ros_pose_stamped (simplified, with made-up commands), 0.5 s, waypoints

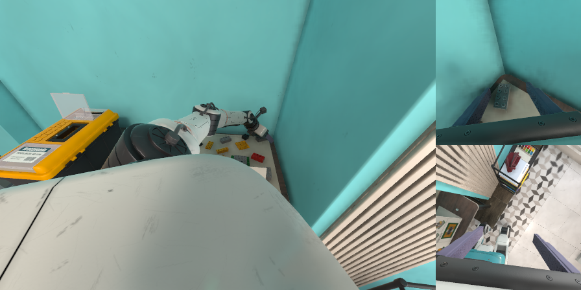R 343 -144 419, 0 0 -100, 0 -100 0, 128. L 572 725 45, 66 22 -72, 32 -95 0, 90. Base. Head 73 40. Camera 94 82 606, 22 74 -64, 96 -29 0
right_pose: {position: {x: 0.3433, y: -0.1440, z: 0.4191}, orientation: {x: -1.000, y: 0.000, z: 0.000, w: 0.001}}
right_gripper: {position: 0.1280}
left_pose: {position: {x: 0.5719, y: 0.7252, z: 0.0446}, orientation: {x: -0.914, y: -0.151, z: -0.371, w: 0.059}}
left_gripper: {position: 0.0905}
base: {forward: 0.0000, left: 0.0000, turn_left: 0.000}
head: {pan: 1.280, tilt: 0.694}

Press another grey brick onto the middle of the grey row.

right_pose: {position: {x: 0.3436, y: -0.1440, z: 0.4188}, orientation: {x: -1.000, y: 0.000, z: 0.000, w: 0.001}}
left_pose: {position: {x: 0.5717, y: 0.7246, z: 0.0341}, orientation: {x: -0.914, y: -0.152, z: -0.371, w: 0.060}}
left_gripper: {position: 0.0505}
base: {forward: -0.0001, left: 0.0000, turn_left: 0.000}
head: {pan: 1.272, tilt: 0.694}
